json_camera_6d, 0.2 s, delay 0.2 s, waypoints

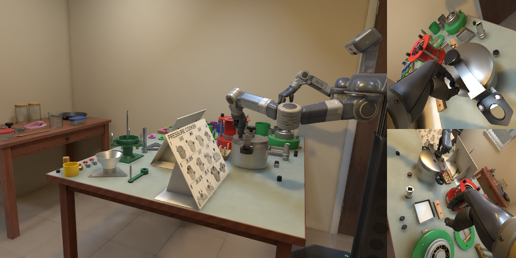R 591 -134 1704, -5 98 21, -95 2 -32, 25, tips 15 27 124, 23 67 126, 6 67 125, -10 40 66, -21 39 59. L 253 28 1420, -5 98 21, -44 17 -88, 10, tips 19 -30 125, 15 -64 126, 7 -45 62, -10 -43 55, -22 -42 51. Base. Camera 493, 4 -98 -21
{"right": {"position": [0.591, -0.134, 1.704], "rotation": [0.317, 0.214, -0.924, -0.947, 0.022, -0.320], "gripper": 0.025, "thumb": [0.015, 0.027, 0.124], "index": [0.023, 0.067, 0.126], "middle": [0.006, 0.067, 0.125], "ring": [-0.010, 0.040, 0.066], "little": [-0.021, 0.039, 0.059]}, "left": {"position": [0.253, 0.028, 1.420], "rotation": [0.899, 0.135, -0.418, -0.436, 0.171, -0.883], "gripper": 0.010, "thumb": [0.019, -0.030, 0.125], "index": [0.015, -0.064, 0.126], "middle": [0.007, -0.045, 0.062], "ring": [-0.010, -0.043, 0.055], "little": [-0.022, -0.042, 0.051]}, "base": [0.000, 0.000, 0.000]}

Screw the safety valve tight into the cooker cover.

{"right": {"position": [0.591, -0.134, 1.704], "rotation": [0.317, 0.214, -0.924, -0.947, 0.022, -0.320], "gripper": 0.025, "thumb": [0.015, 0.028, 0.124], "index": [0.023, 0.067, 0.126], "middle": [0.006, 0.067, 0.125], "ring": [-0.010, 0.041, 0.066], "little": [-0.022, 0.039, 0.060]}, "left": {"position": [0.253, 0.029, 1.420], "rotation": [0.904, 0.132, -0.406, -0.424, 0.171, -0.889], "gripper": 0.018, "thumb": [0.016, -0.024, 0.125], "index": [0.015, -0.070, 0.125], "middle": [0.007, -0.044, 0.067], "ring": [-0.010, -0.041, 0.059], "little": [-0.022, -0.040, 0.054]}, "base": [0.000, 0.000, 0.000]}
